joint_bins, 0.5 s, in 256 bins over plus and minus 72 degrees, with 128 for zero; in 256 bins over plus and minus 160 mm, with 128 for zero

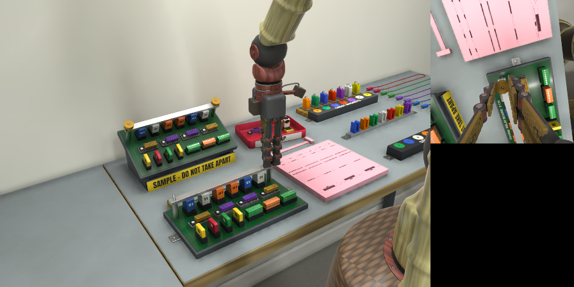R joints 6 7 37 100 0 36 -80, 520 -46 93, -1 0 -100, -97 26 1, 24. Torso joints 258. Base. Camera -160 514 589, 77 -45 -46, -53 -84 -6

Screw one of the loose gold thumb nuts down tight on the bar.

128 128 128 128 128 128 233 27 128 128 128 128
